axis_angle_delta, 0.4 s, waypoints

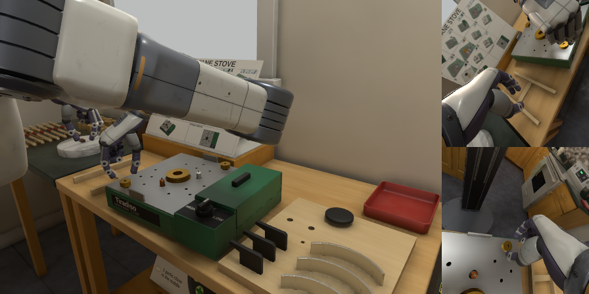R 394 -10 888, 0 0 -100, -79 61 0, 20, tips 15 23 125, 15 72 125, 6 43 74, -10 41 66, -22 39 59. L 471 187 932, 0 0 -100, -64 77 0, 24, tips 15 -27 124, 24 -67 126, 6 -67 125, -10 -41 66, -21 -39 59. Base. Camera -119 -509 1186, 85 40 -34, 41 -91 -3

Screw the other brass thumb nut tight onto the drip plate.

right position: 0.0 0.0 -2.5; gripper: 0.8; thumb: -0.1 0.1 -0.1; index: 0.0 -0.2 0.0; middle: 0.0 0.0 0.1; ring: 0.0 0.0 0.1; little: 0.0 0.0 0.0
left gripper: 2.4; thumb: 0.0 0.0 0.0; index: 0.0 0.0 0.0; middle: 0.0 0.0 0.0; ring: 0.0 0.0 0.0; little: 0.0 0.0 0.0
base: 0.0 0.0 0.0
